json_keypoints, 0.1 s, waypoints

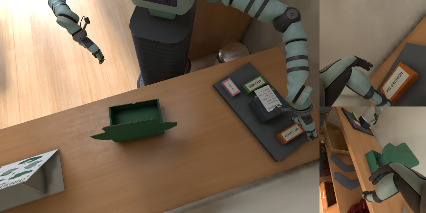R 385 -206 152, 12 6 -99, 44 89 11, 29, tips 13 18 105, 18 60 105, 3 60 105. L 457 738 114, -9 25 -96, -70 -70 -12, 81, tips 13 11 103, 18 -89 104, 3 -89 105. Base. Camera 822 256 983, -32 -13 -94, -29 96 -3
{"right": {"points": [370.7, -213.0, 270.9, 374.1, -227.9, 149.4, 395.6, -183.9, 154.6], "thumb": [12.6, 18.4, 104.9], "index": [17.7, 60.2, 105.0], "middle": [3.0, 60.1, 105.5]}, "left": {"points": [467.7, 707.8, 229.8, 421.4, 703.0, 108.2, 492.2, 773.6, 120.2], "thumb": [12.8, 10.7, 103.0], "index": [17.6, -88.9, 104.3], "middle": [3.0, -89.1, 105.3]}, "base": [0.0, 0.0, 0.000]}

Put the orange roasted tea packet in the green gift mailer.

{"right": {"points": [371.9, -213.7, 270.9, 374.5, -227.6, 149.3, 395.3, -184.2, 154.4], "thumb": [12.9, 19.2, 104.0], "index": [17.7, 59.5, 105.0], "middle": [3.1, 59.4, 104.9]}, "left": {"points": [469.7, 707.4, 208.3, 426.2, 705.3, 87.3, 491.3, 770.3, 98.2], "thumb": [12.8, 0.8, 105.0], "index": [17.6, -84.0, 105.4], "middle": [3.0, -84.2, 105.3]}, "base": [-0.2, 0.7, 0.000]}
